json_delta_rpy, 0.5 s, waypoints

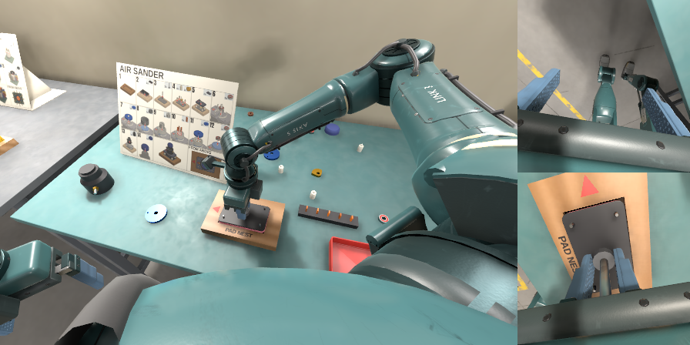R 374 -155 58, 0 1 -100, 71 -70 -1, 27. L 317 200 154, -1 0 -100, 0 -100 0, 110. Base. Head -30 48. Camera 97 -40 531, 58 -33 -74, -50 -87 0

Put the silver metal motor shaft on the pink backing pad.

{"right": {"position": {"x": -1.3, "y": -1.8, "z": -5.0}, "rotation": {"roll": 0.1, "pitch": 0.2, "yaw": -0.5}, "grip": 0.00}, "left": {"position": {"x": 0.6, "y": 0.3, "z": -0.1}, "rotation": {"roll": -0.2, "pitch": -0.4, "yaw": 0.0}}, "base": {"forward": -0.6, "left": 0.5, "turn_left": 0.0}}
